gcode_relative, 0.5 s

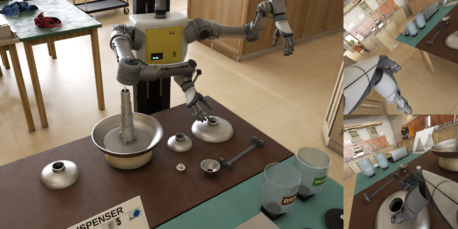R 570 75 99, 50 60 -62, 77 -64 1, 83, tips 11 1 134, 25 100 136, 6 101 135, -11 102 132. L 386 576 292, 0 0 -100, -100 0 0, 104, tips 9 10 133, 25 -112 135, 7 -113 135, -11 -113 131. Base. Camera 1855 -613 1022, -78 30 -55, 35 94 2

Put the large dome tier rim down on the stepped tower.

T1 G91 G1 X2.1 Y2.1 Z-4.1
T1 M100 (index) -1.0 0.9 0.0
